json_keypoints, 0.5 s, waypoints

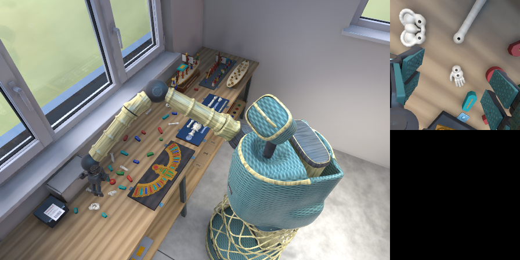R 863 -219 80, 0 1 -100, -36 -93 -1, 85. Base. Camera 533 612 1348, -16 -66 -73, -98 22 1
{"arm": {"points": [863.9, -219.6, 200.0, 882.5, -169.6, 80.3, 844.5, -267.8, 79.7]}, "base": [0.0, 0.0, 0.000]}

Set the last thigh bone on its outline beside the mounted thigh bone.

{"arm": {"points": [905.8, -228.9, 186.0, 935.6, -184.4, 66.4, 877.2, -272.1, 65.7]}, "base": [0.0, 0.0, -0.001]}
